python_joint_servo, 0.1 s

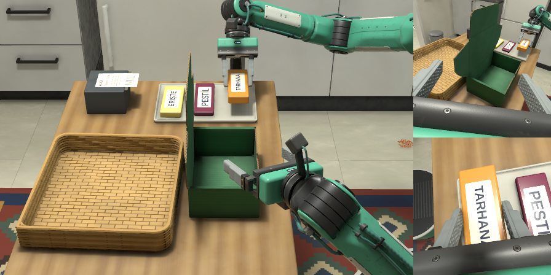R joints 46 52 -28 94 -78 95 -57, 594 -299 74, 0 65 -76, 100 -2 -1, 56. L joints 39 61 -8 106 119 -63 139, 587 335 281, 44 -87 -20, -90 -44 -9, 110. Torso joints 506. Base. Camera 674 1293 999, 0 -82 -57, -100 0 -1
right.servo_j([0.805, 0.900, -0.482, 1.632, -1.369, 1.653, -0.997])
right.gripper.move(0.056)
left.servo_j([0.687, 1.057, -0.137, 1.846, 2.075, -1.101, 2.434])
left.gripper.move(0.110)
torso.move(0.506)
base.move(0.000, 0.000, 0.000)

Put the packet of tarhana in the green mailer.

right.servo_j([0.901, 0.871, -0.494, 1.635, -1.354, 1.699, -0.916])
right.gripper.move(0.054)
left.servo_j([0.686, 1.057, -0.136, 1.846, 2.075, -1.101, 2.433])
